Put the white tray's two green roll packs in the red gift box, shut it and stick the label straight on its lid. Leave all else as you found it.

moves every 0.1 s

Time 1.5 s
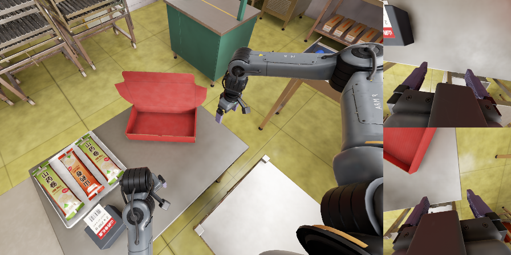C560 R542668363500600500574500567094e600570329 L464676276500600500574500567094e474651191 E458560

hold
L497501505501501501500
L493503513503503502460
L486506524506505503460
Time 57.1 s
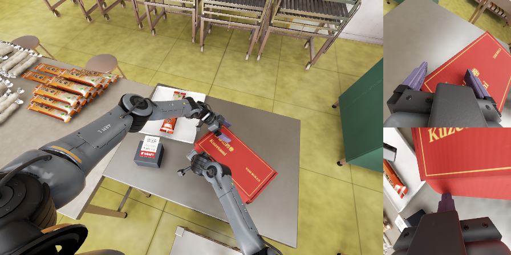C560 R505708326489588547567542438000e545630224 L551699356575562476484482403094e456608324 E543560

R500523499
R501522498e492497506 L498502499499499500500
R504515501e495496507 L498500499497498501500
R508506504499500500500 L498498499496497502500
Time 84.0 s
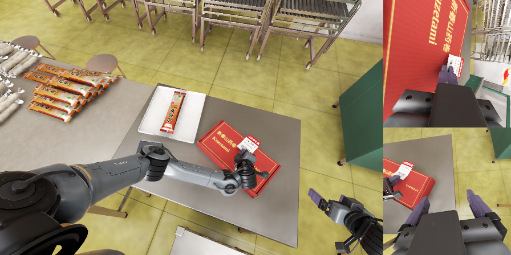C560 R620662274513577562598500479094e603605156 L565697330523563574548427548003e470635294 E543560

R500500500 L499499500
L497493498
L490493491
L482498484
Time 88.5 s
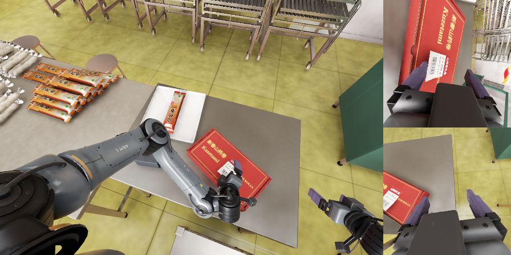C560 R620662274513577562598500479094e603605156 L543687303522564574549428548094e469621310 E543560

L493505493
L492501493
L492499493500500501460
L497495497500500501460
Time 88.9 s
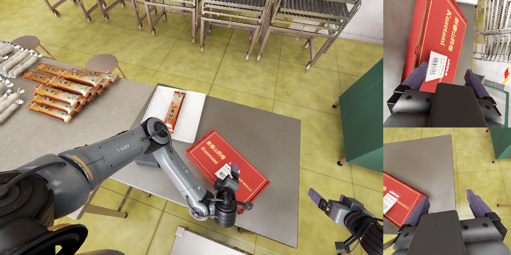C560 R620662274513577562598500479094e603605156 L540687300522564574550428548094e470620311 E543560

L504491503500500500460
L510493510
L514497514500500500460
L514500513500500500460
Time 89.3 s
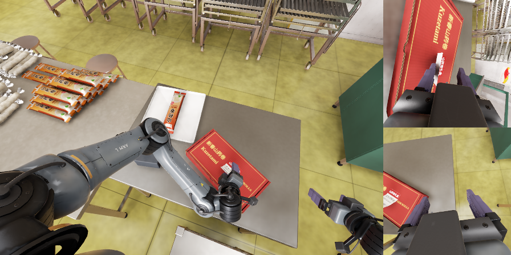C560 R620662274513577562598500479094e603605156 L545684304522564574550428548054e469620311 E543560

L511501510500500500460
L506500505500500500460
L502500502500500500463
hold
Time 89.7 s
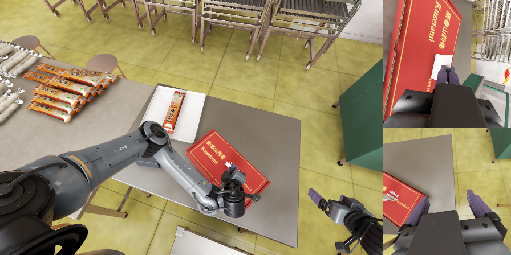C560 R620662274513577562598500479094e603605156 L547685306521564574550428548001e468623309 E543560

hold
hold
hold
R495502502498498500460 L497504498502501498500
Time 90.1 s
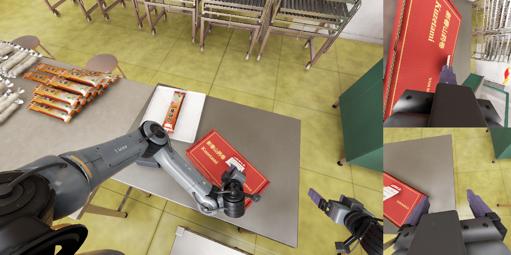C560 R620662274513577562598500479094e603605156 L547685306522564574550428548000e468623309 E543560

R490505505497494500460 L494508495504502496500
R483508510495491499460 L491512494505503494500
R478511512493488499460 L490514494506504493500
R474512514492486499460 L490514495504503495500
